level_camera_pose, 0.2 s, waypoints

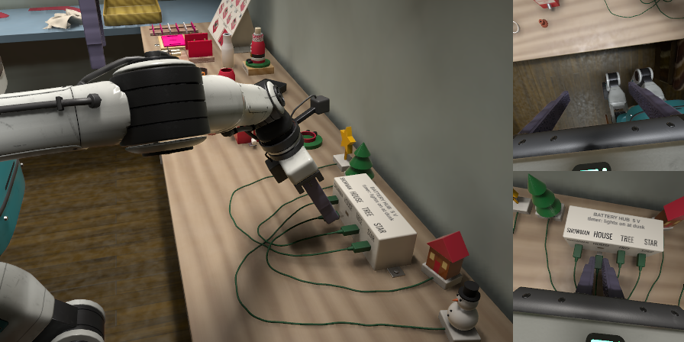R 129 521 724, 48 87 12, 24 0 -97, 15. L -294 269 885, 0 100 0, 26 0 -97, 128. Base. Camera 568, 0 51 86, 100 0 0
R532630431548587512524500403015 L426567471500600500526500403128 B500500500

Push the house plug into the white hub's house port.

R533630431548587512524500403000
